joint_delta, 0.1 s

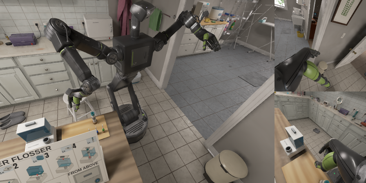R joints 5 128 -33 127 -86 87 13, 194 -545 194, 13 -35 -93, -96 -29 -2, 17, tips 15 24 124, 15 70 126, 6 43 74, -9 40 66, -21 39 59. L joints -3 123 41 127 80 -80 145, 441 297 477, 73 -28 -62, -33 -94 3, 96, tips 15 12 123, 21 -106 124, 4 -106 125, -13 -107 122, -28 -104 102. Torso joints 461. Base. Camera 753 -555 781, -55 48 -69, 59 80 8

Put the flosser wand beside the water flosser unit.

R437482602595475527588499t500499500i500500500m500500500l500500500 B500500500
